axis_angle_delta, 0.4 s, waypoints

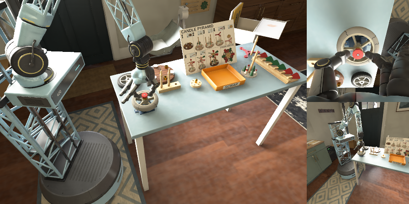R 531 111 116, -1 0 -100, -91 -42 1, 44, tips 0 -35 175, 30 121 160, 0 32 178, -30 121 160. Base. Camera 696 -636 803, -11 70 -70, 99 13 -3

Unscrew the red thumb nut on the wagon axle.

position: 0.0 0.0 0.0; rotation: -0.02 -0.04 -1.00 13.2; gripper: 2.8; thumb: 0.0 0.9 -0.2; index: 0.0 0.2 -0.2; middle: 0.0 -1.3 -0.2; ring: 0.0 0.2 -0.2
base: 0.0 0.0 0.0
